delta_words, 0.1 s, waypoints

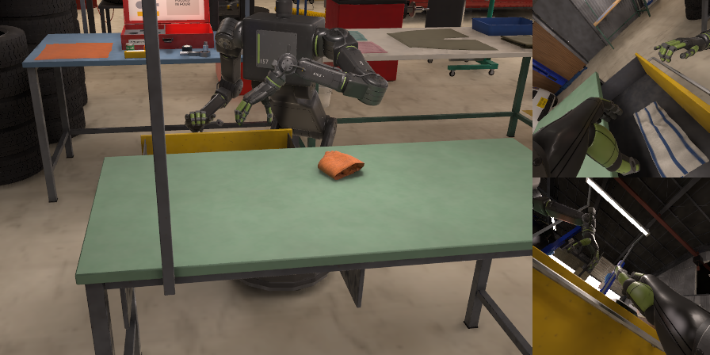R -233 778 2021, 15 30 -94, 6 -95 -30, 0, tips 65 95 80, 23 80 105, 5 84 111, -13 78 106, -36 112 97. L -31 662 1843, 0 100 -1, 99 0 17, 85, tips 15 3 124, 21 -96 126, 4 -96 125, -13 -97 121, -28 -97 106. Base. Camera 1529, 1 43 90, 100 -1 0

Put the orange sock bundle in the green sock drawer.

R right 1 tipaway 0t500500500i500501500m500500500r500500500l499501498 L right 60 up 21 near 71 ccw 5 open 1t501500500i500500500m500500500l500501501 B500500499
